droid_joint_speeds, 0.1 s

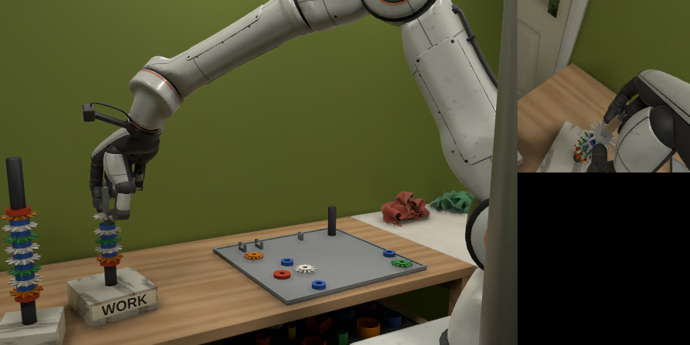R joints -41 20 94 -34 35 42, 604 440 181, 0 15 -99, 98 17 2, 22, tips 24 35 155, 24 95 157, 9 62 94, -14 59 84, -30 58 76. Torso joints 460. Base. Camera -384 588 448, 89 -42 -19, -43 -90 -1

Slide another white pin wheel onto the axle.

[0.00, 0.02, 0.08, -0.05, -0.10, 0.12, 0.95, 0.000, 0.000, 0.000, 0.000, 0.000, 0.000, 0.000, 0.000, 0.000, 0.000, 0.000, 0.000, 0.000, 0.000, 0.000, 0.000, 0.000, 0.000, 0.00]
